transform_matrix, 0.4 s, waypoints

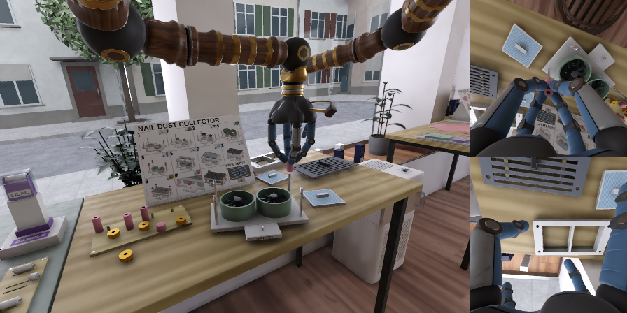R 779 -516 134, 0 0 -100, 68 73 0, 111, tips 0 -65 179, 146 0 158, 0 66 179, -146 0 158. L 480 -238 160, 2 0 -100, -86 51 -2, 13, tips 0 16 179, 17 0 178, 0 -17 179, -16 0 178. Base. Camera 8 219 378, 83 -47 -31, -51 -86 -6
right matrix: -0.730 0.684 0.000 0.779 0.684 0.730 0.002 -0.516 0.001 0.001 -1.000 0.134; gripper: 0.111; thumb: 0.000 -0.065 0.179; index: 0.146 0.000 0.158; middle: 0.000 0.066 0.179; ring: -0.146 0.000 0.158
left matrix: -0.509 -0.861 0.024 0.480 -0.861 0.509 0.001 -0.238 -0.013 -0.021 -1.000 0.160; gripper: 0.013; thumb: 0.000 0.016 0.179; index: 0.017 0.000 0.178; middle: 0.000 -0.017 0.179; ring: -0.016 0.000 0.178
base: 0.000 0.000 0.000

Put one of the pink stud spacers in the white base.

right gripper: 0.112; index: 0.146 0.000 0.157
left matrix: -0.509 -0.861 0.025 0.480 -0.861 0.509 -0.001 -0.238 -0.012 -0.022 -1.000 0.146; gripper: 0.000; thumb: 0.000 0.006 0.174; index: 0.003 0.002 0.171; middle: 0.002 -0.001 0.170; ring: -0.002 -0.002 0.170
